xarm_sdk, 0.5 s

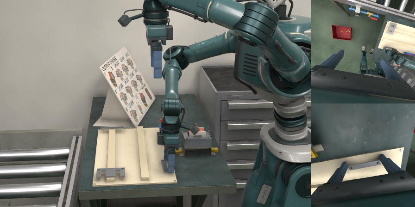R 370 -73 15, 5 0 -100, -4 100 0, 95. L 430 234 442, 0 0 -100, 0 -100 0, 110. Base. Camera 515 1585 788, -6 -95 -31, -100 6 -1
right.set_servo_cartesian([370.4, -73.4, 15.4, -179.8, 2.9, -177.7])
right.set_gripper_position(733)
left.set_servo_cartesian([430.4, 234.4, 441.5, 180.0, 0.0, 0.1])
left.set_gripper_position(850)
base.move(0.0, 0.0, 0.0)

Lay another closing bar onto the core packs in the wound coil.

right.set_servo_cartesian([374.4, -125.7, 70.5, -179.8, 3.1, -170.8])
right.set_gripper_position(660)
left.set_servo_cartesian([430.2, 234.4, 441.8, 180.0, 0.0, 0.1])
base.move(-0.2, -0.1, 0.0)
